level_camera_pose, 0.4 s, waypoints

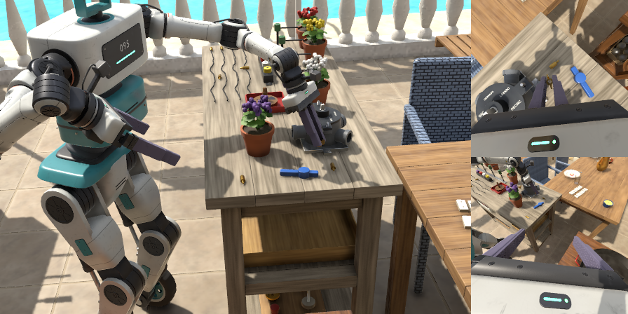R -194 590 1071, 59 66 46, 55 9 -83, 128. L 205 861 1534, 36 90 -23, -55 0 -83, 16. Base. Camera 932, -3 51 86, 100 5 0
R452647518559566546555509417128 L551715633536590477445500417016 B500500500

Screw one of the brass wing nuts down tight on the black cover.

L556700641540590486468500405000
